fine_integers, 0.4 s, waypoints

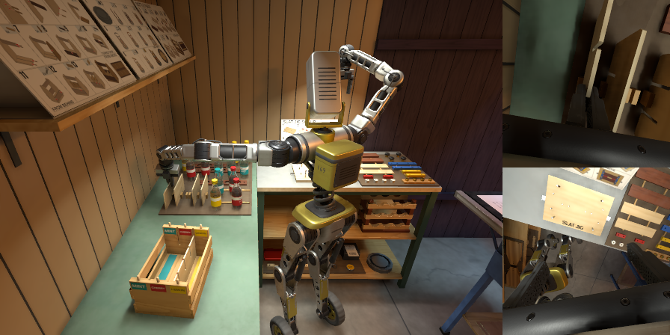R 301 -355 509, 0 0 -100, 0 -100 0, 110. L 522 564 93, 24 -8 -97, -50 -87 -5, 5. Base. Camera -785 816 826, 78 -44 -45, -49 -87 0
30144,-35544,50943,31399,9,-8,11000,52207,56437,9253,29893,-8106,3989,460,0,0,0

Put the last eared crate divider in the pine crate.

30161,-35601,50958,31399,8,-7,11000,52223,56439,12476,29904,-8121,3967,0,-2,-1,1
